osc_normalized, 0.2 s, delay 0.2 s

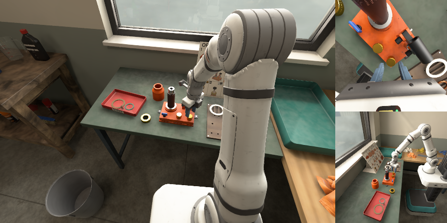R 529 73 80, 0 0 -100, 74 -67 0, 41. Base. Camera 2 156 684, 65 5 -75, 8 -100 0

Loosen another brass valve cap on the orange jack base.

[0.000, 0.000, -0.022, 0.000, 0.000, 0.000, 0.26, 0.000, 0.000, 0.000]
